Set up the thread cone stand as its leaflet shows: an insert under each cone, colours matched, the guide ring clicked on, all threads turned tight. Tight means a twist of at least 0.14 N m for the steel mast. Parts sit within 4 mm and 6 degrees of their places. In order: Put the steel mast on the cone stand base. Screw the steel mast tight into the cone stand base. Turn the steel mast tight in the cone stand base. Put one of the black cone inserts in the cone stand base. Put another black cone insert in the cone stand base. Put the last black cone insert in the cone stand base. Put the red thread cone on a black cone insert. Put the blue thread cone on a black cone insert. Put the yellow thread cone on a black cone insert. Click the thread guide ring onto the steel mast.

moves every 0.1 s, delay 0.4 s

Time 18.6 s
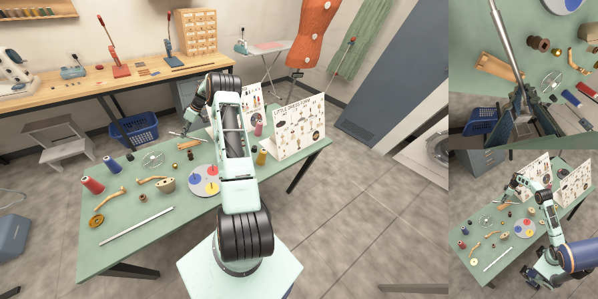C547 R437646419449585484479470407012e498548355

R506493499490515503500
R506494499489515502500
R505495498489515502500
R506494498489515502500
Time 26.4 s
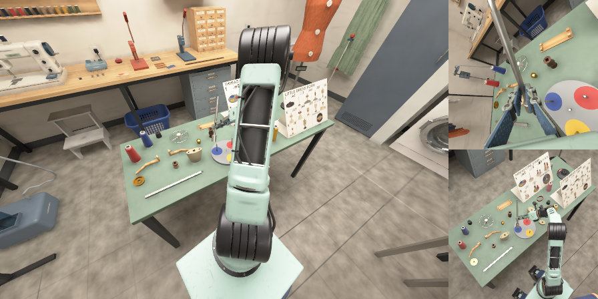C547 R488625412425562525564556554012e519521336

hold
hold
hold
hold
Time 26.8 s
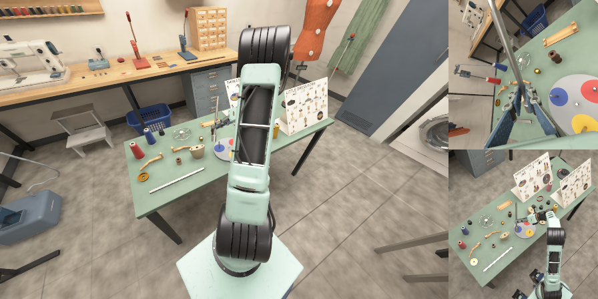C547 R488625412425562525564556554012e518521335

R503502499503501500500
R506505499507501500500
R510509499512502501500
R514512498515503500500
R516514497517504499500
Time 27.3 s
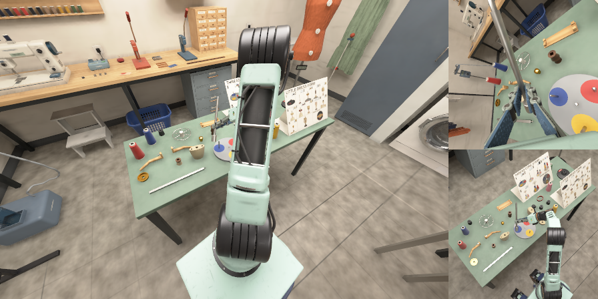C547 R487625412425562524563556554012e518521335

R516514497518504498500
R516515498518505496500
R516514498518505495500
R515513498517505494500
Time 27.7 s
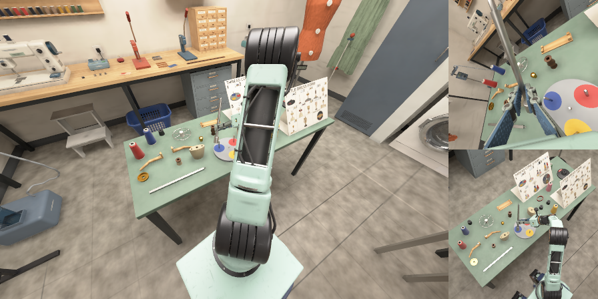C547 R492629411426556537565547560012e522521334

R515513498516505493500
R513511498514505494500
R510509498512504495500
R507507499508503495500
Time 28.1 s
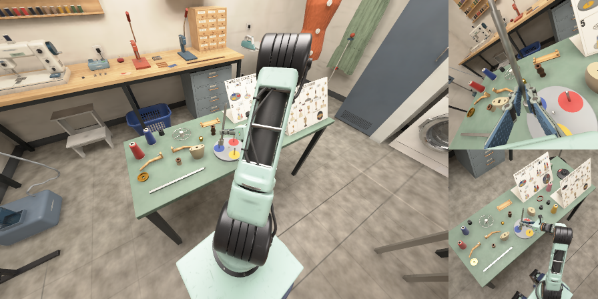C547 R500636410433546558572523565012e530525336

R505504499504502497500
R502501499502501499500
hold
hold
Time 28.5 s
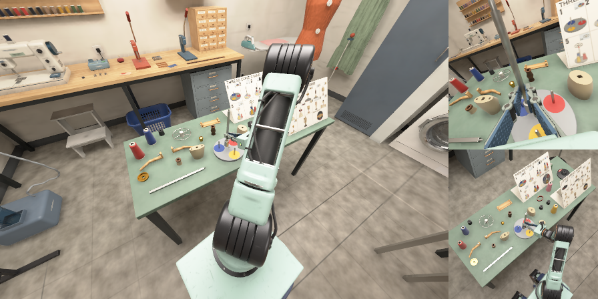C547 R505641409441538571578504562012e533529339

hold
hold
R503500501
R505500503501500499500
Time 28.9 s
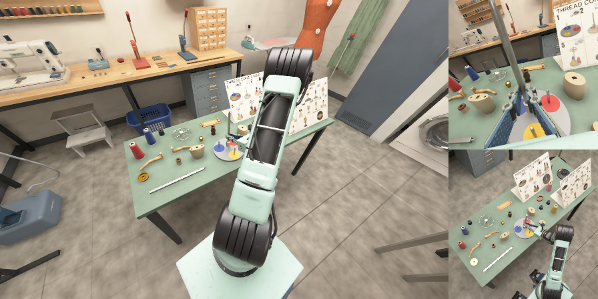C547 R506641409443537573579500561012e533530340

R505502503
R503503501
R502505500
R501507500
R500508500
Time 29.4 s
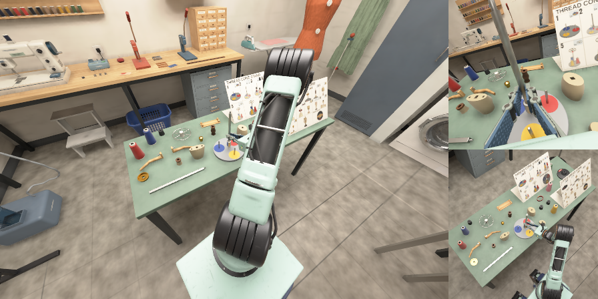C547 R507641410443537573579499561012e533530340

R500507500
R500507500
R500508500
R499509500
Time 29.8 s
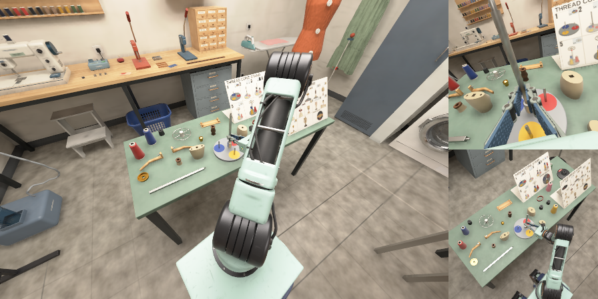C547 R508644410443537573579499561012e534532341

hold
hold
R499506500
R499503499
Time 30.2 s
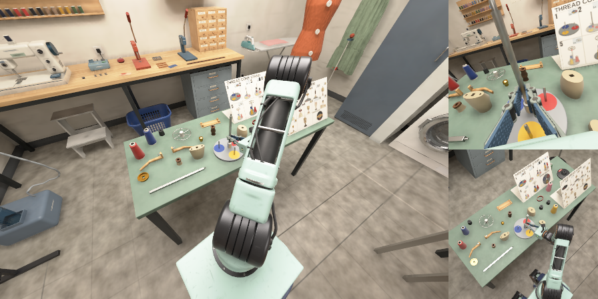C547 R508645411443536574579499561012e535534343

hold
hold
hold
R499503500
hold
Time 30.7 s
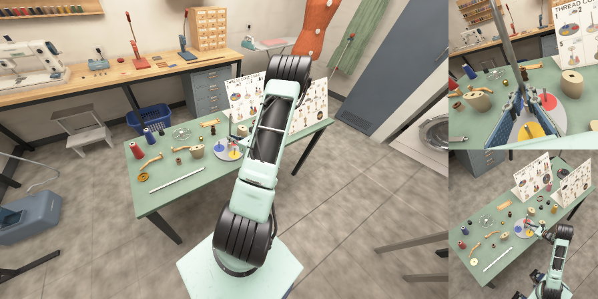C547 R508645410443536574579499561012e535534342

R498503500
R498503499
R499503498
R499503497
R500503498
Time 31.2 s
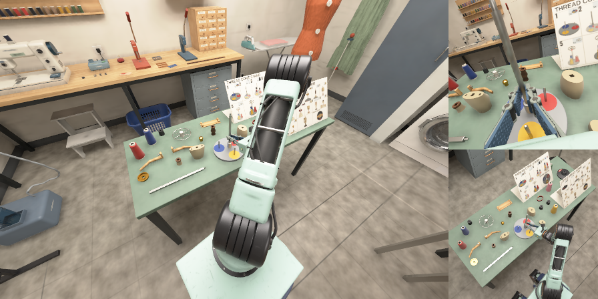C547 R507645411443537574579499561012e535534342

R501503498
R501503499
R501503500
hold
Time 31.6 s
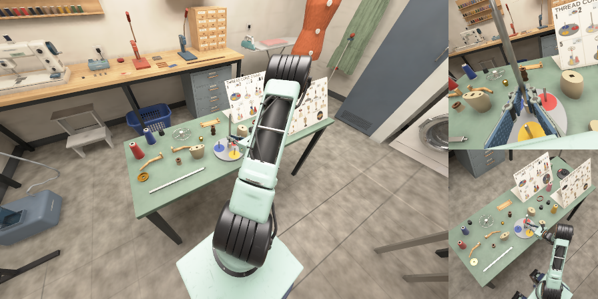C547 R507645410444536574579498561012e535534342

R500503501
R499503501
R498503500
hold
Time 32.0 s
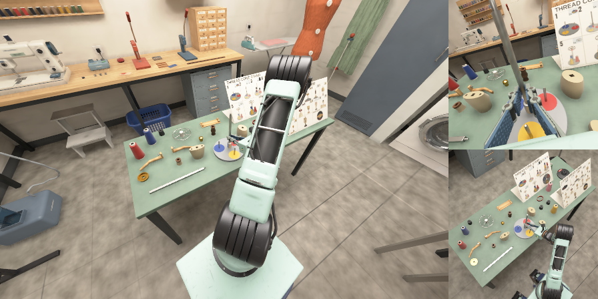C547 R508645410443536574579499561012e535534343

hold
R498503501
hold
R497503500
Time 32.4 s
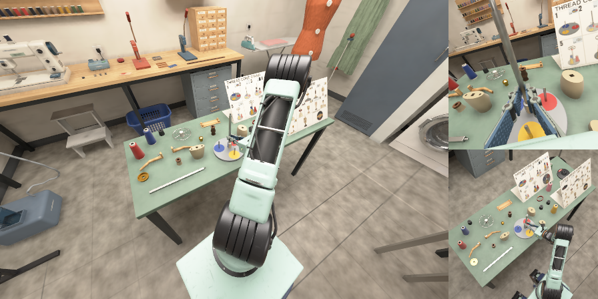C547 R507645411443537574579499561012e535533342

R497503499
R497503498
R498503497
hold
R500501497
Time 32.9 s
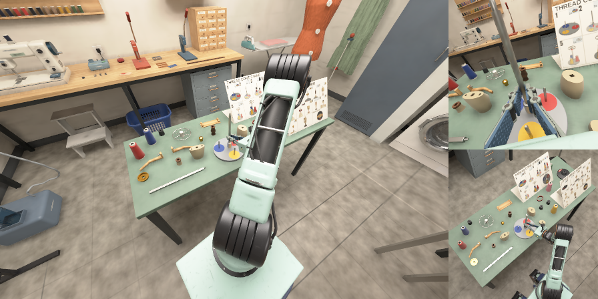C547 R507645411444537574579499561012e534533342

R501500497
R502500497
R503500498
R503500498
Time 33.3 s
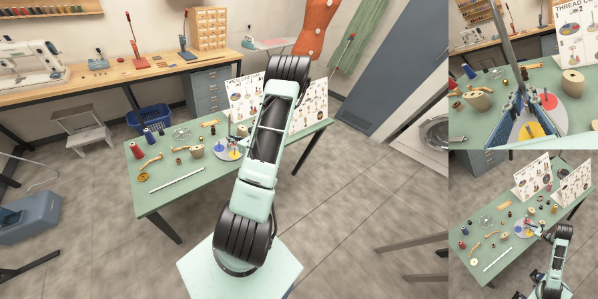C547 R507645410444537574579499561012e535534342

R503500499
R503499500
R503499502
R502500502
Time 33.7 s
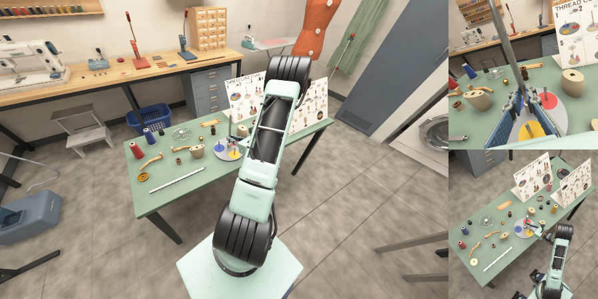C547 R507646410443536574579499561012e535534342

R501500502
R501499503
R500499503
R499499503
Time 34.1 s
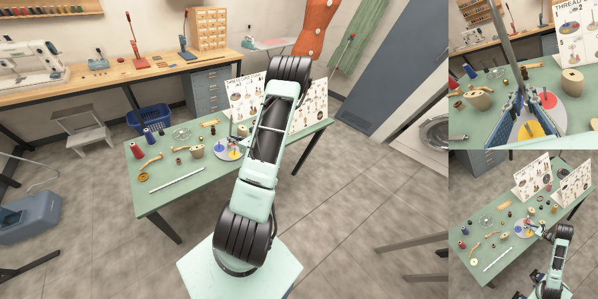C547 R508646410443537573579500562012e535534342

R498499502
R498499501
R498499501
hold
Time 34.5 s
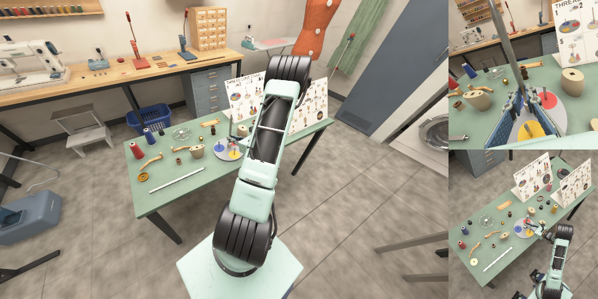C547 R508646410443538573579500562012e535534342

hold
R499500501
R500502500
R500504500
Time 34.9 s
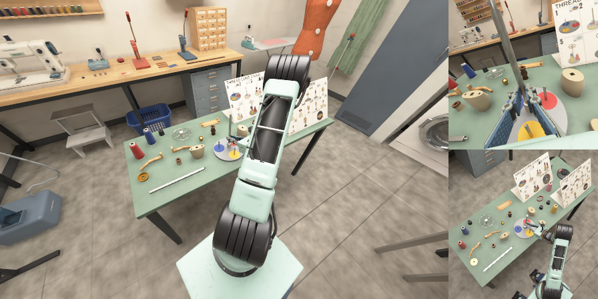C547 R507646411444538573579500561012e534534342

R500504501
R500502501
hold
hold
R500502501500500500522
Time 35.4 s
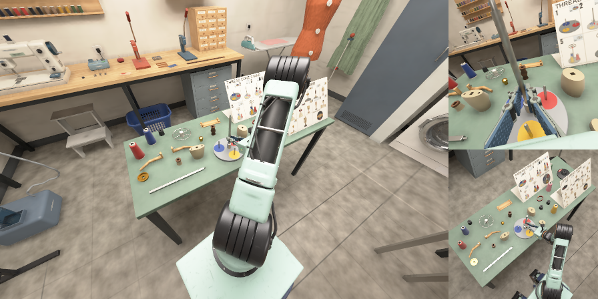C547 R507647410443538573579499561012e535535343

hold
hold
hold
hold
hold
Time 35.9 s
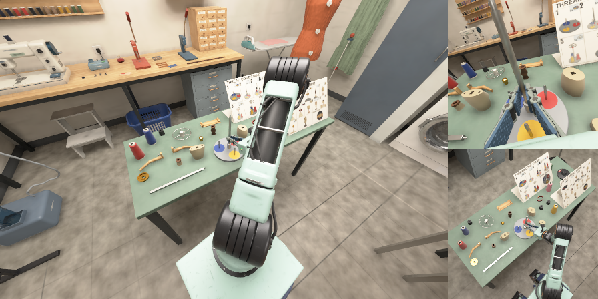C547 R507647411443538573579499561017e535535344

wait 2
R500494500499498499500
R500487501497496498500
R500481501494494496500
R499478501491492493500
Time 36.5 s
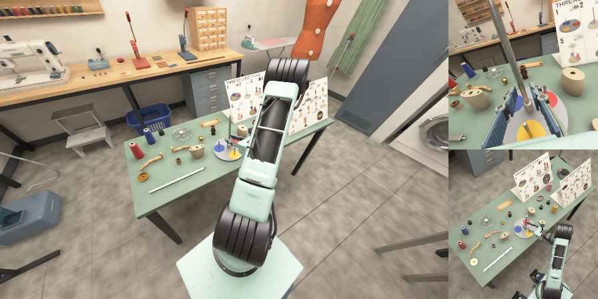C547 R507647411443537573579499561034e535536344

R500477501489491490500
R499479501489492488500
R500481501488493487500
R500482501488494487500
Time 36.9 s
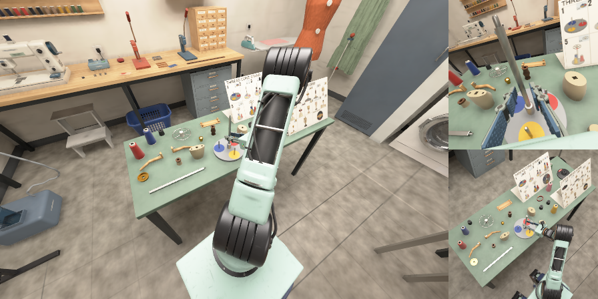C547 R507641411440545567574500567034e532530340

R500483501489494487500
R499484501489495487500
R499486501489495486500
R499486501489495486500
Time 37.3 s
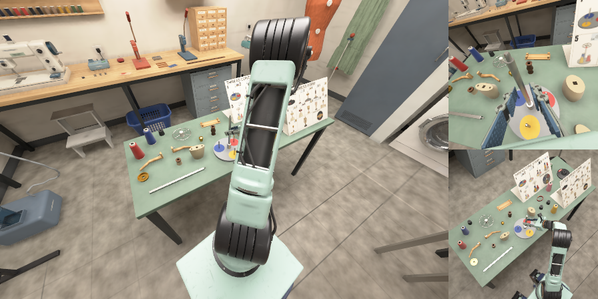C547 R507632411443565550566499575034e523518330

R499486501489495485500
R500487500489495485500
R499488500489496485500
R500488501490496485500
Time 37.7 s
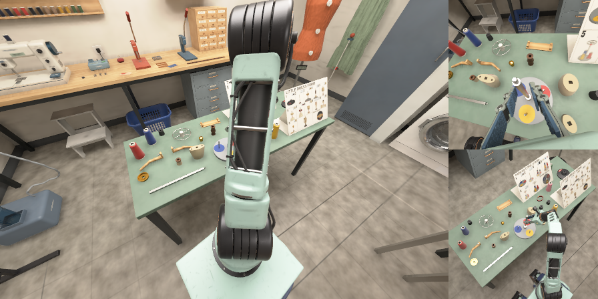C547 R506625412455583534559499580034e513512325

R499488501491496485500
R499489500491496485500
R499490500492497487500
R500492500493497489500
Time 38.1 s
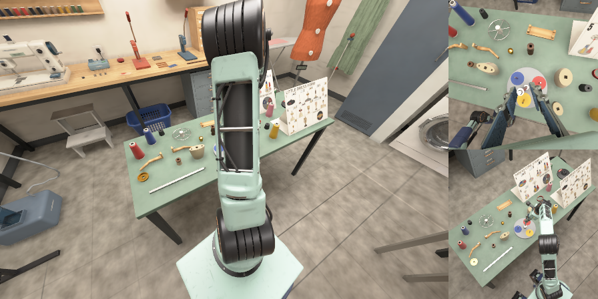C547 R506619412474595517554499584034e503512325

R500495500495498492500
R500498501497499495500
hold
R500500500
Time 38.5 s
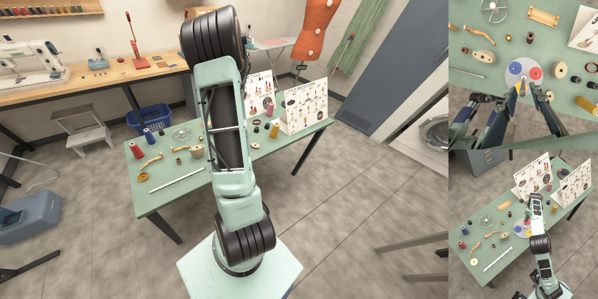C547 R506614412494600504549499587034e495515327

hold
hold
hold
R499500500
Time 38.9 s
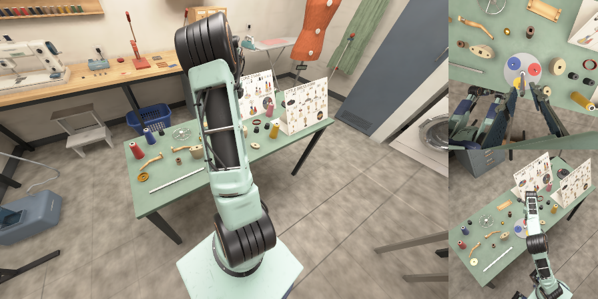C547 R506613412500600500548500588034e491518329

R498499500500500500466
R498499500
hold
hold
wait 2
